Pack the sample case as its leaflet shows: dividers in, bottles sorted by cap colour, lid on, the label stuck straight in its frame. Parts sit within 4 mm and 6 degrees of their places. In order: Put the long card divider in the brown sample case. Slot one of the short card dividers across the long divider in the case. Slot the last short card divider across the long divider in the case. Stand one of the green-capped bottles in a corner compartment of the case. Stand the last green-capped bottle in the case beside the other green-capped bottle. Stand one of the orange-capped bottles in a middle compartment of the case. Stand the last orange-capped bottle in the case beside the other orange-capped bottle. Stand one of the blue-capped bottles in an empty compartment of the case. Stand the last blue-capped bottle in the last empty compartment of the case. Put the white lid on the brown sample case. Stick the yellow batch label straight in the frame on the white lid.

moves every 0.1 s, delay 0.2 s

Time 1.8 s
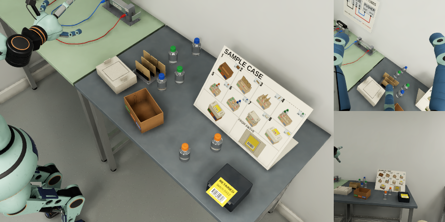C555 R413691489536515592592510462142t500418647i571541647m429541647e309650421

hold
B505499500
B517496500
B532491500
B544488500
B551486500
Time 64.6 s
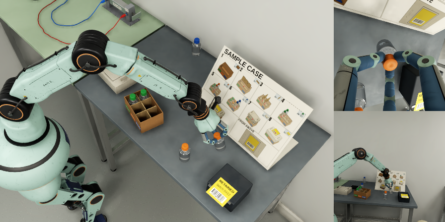C555 R544785423543590496537478410020t500483646i515508645m484510645e442684433

R463478519499490504500
R459480521499489505500
R457481521500489505500
R457481521500489505500
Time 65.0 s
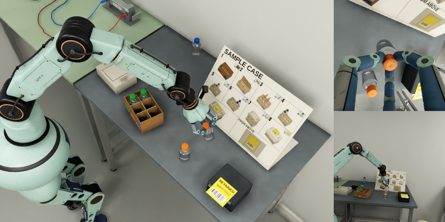C555 R529775430540592500550479416020t500483646i515508645m484510645e428669436

R456481522499489505500
R456481522499489506500
R457481521499489506500i483491490m518486488
R458483521499489505500
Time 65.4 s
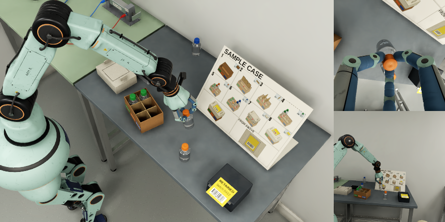C555 R512768438534594505562481424020t500483646i515508645m484510645e418661439

R457489522499488505500
R456495522499488505500
R456502522499489506500
R457507522499489505500
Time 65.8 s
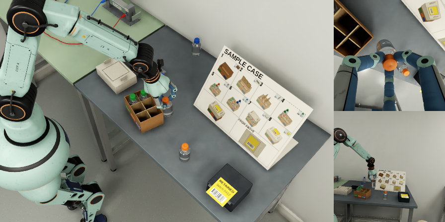C555 R493761447526596508575485436020t500483646i515508645m483509645e403654441

R461510520499490505500
R467510517499492504500
R476508512499494503500
R485505507499496502500
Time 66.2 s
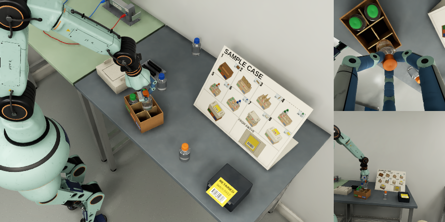C555 R473764457518598510586489451020t500483646i515508645m483509645e391650442

R493502504
R498501501
R500500500501500501500
hold
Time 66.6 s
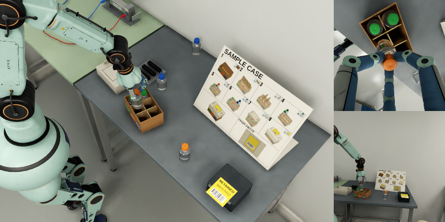C555 R467766460515598509589490455020t500483646i515508645m483509645e390650442

hold
R500502499
R500506499500500499500
R499510500i484491491m518486488
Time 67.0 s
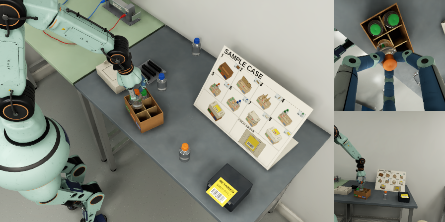C555 R467766460514598510589492455020t500483646i515508645m483509645e390650442

R499514500500500499500
R500519500
R500524500
R500526500
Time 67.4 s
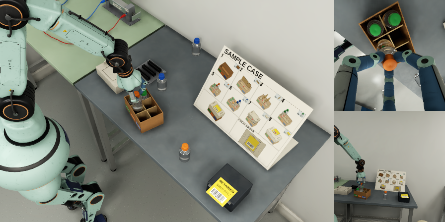C555 R467770460516598510589490455020t500483646i515508645m483509645e392650443

R500527499
R500523499
R500516500
R500509500t499516492i485490491
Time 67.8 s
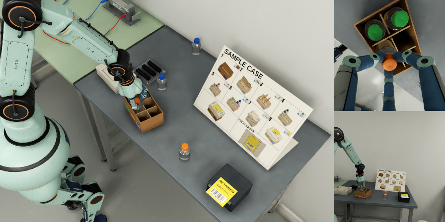C555 R467781460516598510589491455020t500482646i515508645m483509645e401653445

R500505500t499512494i489493494m514489492
R500502500t500504498i496497498m505496498
Rt500499500i501501500m499500500
Rt500497500i503502500m497502500
